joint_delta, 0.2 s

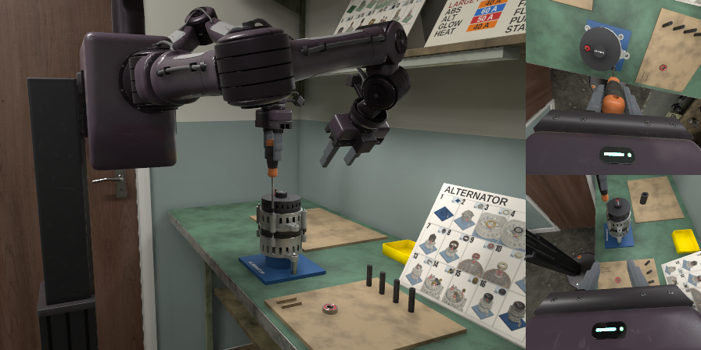R joints 93 81 -83 105 -77 43 33, 431 -270 366, 0 71 -71, 100 0 0, 50. L joints 129 14 -114 108 -66 32 10, 414 14 343, 0 0 -100, 13 -99 0, 33. Torso joints 887. Base. Camera -87 -1055 494, 40 90 -17, 91 -40 0

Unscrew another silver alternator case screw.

R500499500499500500499500 L468513528499468474779490 B500500500
